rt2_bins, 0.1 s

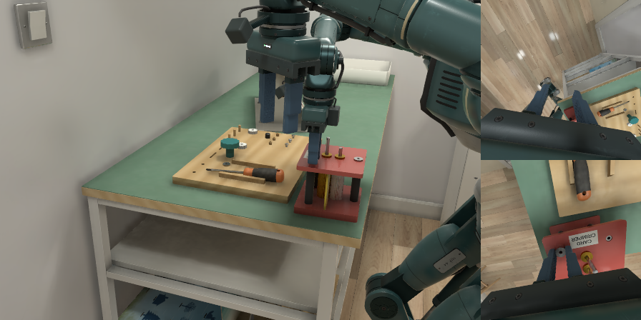R 375 44 931, 0 0 -100, -10 -99 0, 19. L 423 345 1105, 0 -1 -100, 69 -73 0, 46. Base. Camera 351 989 1310, 18 -90 -39, -98 -20 1

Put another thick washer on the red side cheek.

0 129 128 127 128 128 128 230 128 128 128 128 128 128 148 128 128 128
